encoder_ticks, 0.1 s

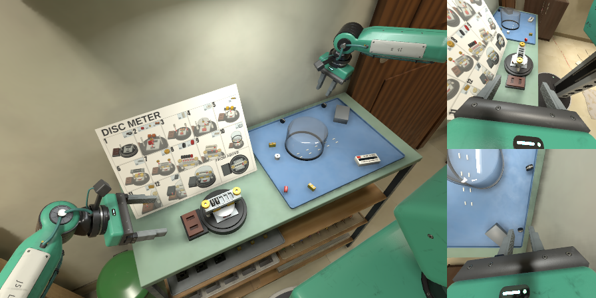R joints 108 59 -114 89 -83 73 -75, 654 -426 126, 16 4 -99, 96 22 16, 32. L joints 94 79 -101 112 -38 62 -79, 476 280 159, -6 -82 -57, -100 8 0, 88. Torso joints 599. Base. Camera 109 242 763, 59 -26 -76, -48 -87 -7
3279,2721,751,3059,1106,2878,1190,32,3118,2942,901,3325,1618,2755,1154,88,599,0,0,2048

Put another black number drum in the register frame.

3240,2731,756,3000,1106,2848,1113,32,3117,2941,901,3324,1618,2756,1154,88,599,0,0,2048
